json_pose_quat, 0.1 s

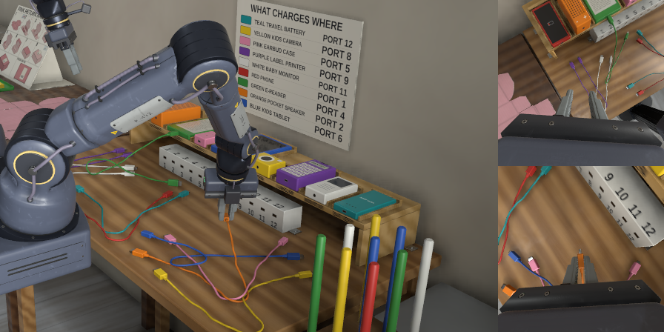R 471 -216 64, 19 32 -93, 86 -52 0, 11. L 450 438 262, 28 -20 -94, -58 -81 0, 30. Base. Camera -403 -1260 696, 62 70 -35, 76 -65 5
{"right": {"position": [0.471, -0.216, 0.064], "rotation": [0.096, -0.855, -0.483, -0.165], "gripper": 0.011}, "left": {"position": [0.450, 0.438, 0.262], "rotation": [0.052, 0.938, -0.300, 0.167], "gripper": 0.030}, "base": [0.000, 0.000, 0.000]}

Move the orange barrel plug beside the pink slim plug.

{"right": {"position": [0.510, -0.244, 0.050], "rotation": [0.071, -0.908, -0.372, -0.178], "gripper": 0.000}, "left": {"position": [0.451, 0.437, 0.262], "rotation": [0.053, 0.938, -0.300, 0.167]}}
